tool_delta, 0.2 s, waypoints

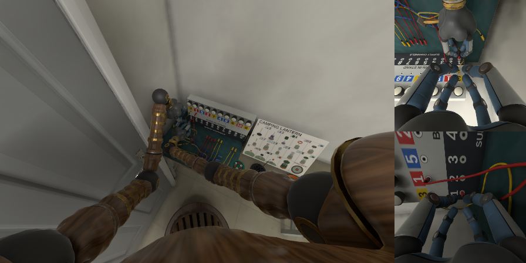R -86 869 698, 40 13 91, -68 70 20, 27, tips 0 -23 180, 23 0 179, 0 23 179, -23 0 179. L -127 690 631, 20 90 39, -92 31 -26, 19, tips 0 19 179, 20 0 179, 0 -19 179, -19 0 179. Base. Head -10 54. Camera 945, 0 81 58, 100 0 0

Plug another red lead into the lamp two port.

R493478470500500500504t500498499i502500500m500502500r498500500 L500500501500500500499t500500500i500500500m500499500r500500500 B500500500 E500500
